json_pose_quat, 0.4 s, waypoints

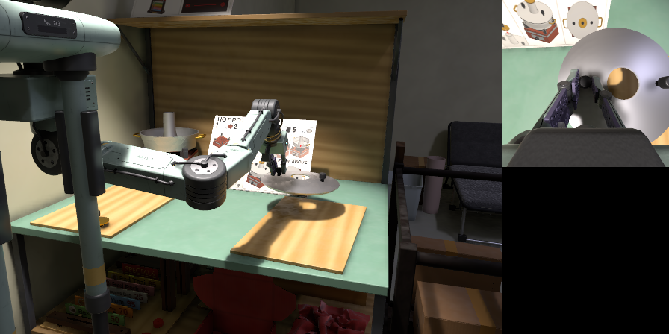R 690 -433 905, 57 -6 -82, -11 -99 0, 21. Base. Camera -589 -667 1242, 94 24 -25, 25 -97 1
{"arm": {"position": [0.690, -0.433, 0.905], "rotation": [0.017, 0.952, -0.053, 0.301], "gripper": 0.021}, "base": [0.000, 0.000, 0.000]}

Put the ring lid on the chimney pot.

{"arm": {"position": [0.748, -0.315, 0.979], "rotation": [0.014, 0.952, -0.026, 0.303], "gripper": 0.010}}
